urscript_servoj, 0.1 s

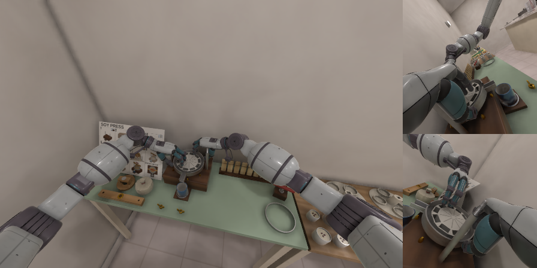R joints 64 29 -62 86 86 -38 -38, 742 75 129, 14 36 -92, 32 86 39, 44, tips 22 26 153, 33 90 155, 9 90 154. L joints 46 42 -31 87 106 -74 -73, 660 199 135, 2 -39 -92, -3 92 -39, 44, tips 21 -26 153, 34 -90 154, 9 -91 155. Torso joints 533. Base. Head 6 38. Camera 158 9 743, 78 8 -62, 11 -99 0
servoj([1.1128, 0.5092, -1.0816, 1.4987, 1.5092, -0.6667, -0.6567]) # right
rq_move(160) # right
set_thumb([0.022, 0.026, 0.153]) # right
set_index([0.033, 0.090, 0.155]) # right
set_middle([0.009, 0.090, 0.154]) # right
servoj([0.7982, 0.7322, -0.5360, 1.5140, 1.8455, -1.2964, -1.2742]) # left
rq_move(160) # left
set_thumb([0.021, -0.026, 0.153]) # left
set_index([0.034, -0.090, 0.154]) # left
set_middle([0.009, -0.091, 0.155]) # left
set_torso([0.533])
set_base([0.000, 0.000, 0.0000])
set_head([0.1062, 0.6674])

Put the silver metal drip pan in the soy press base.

servoj([1.1001, 0.4980, -1.0782, 1.4842, 1.5269, -0.6623, -0.6889]) # right
rq_move(195) # right
set_thumb([0.030, 0.040, 0.150]) # right
set_index([0.033, 0.091, 0.155]) # right
servoj([0.7841, 0.7243, -0.5351, 1.5107, 1.8439, -1.2852, -1.2896]) # left
rq_move(192) # left
set_thumb([0.018, -0.041, 0.150]) # left
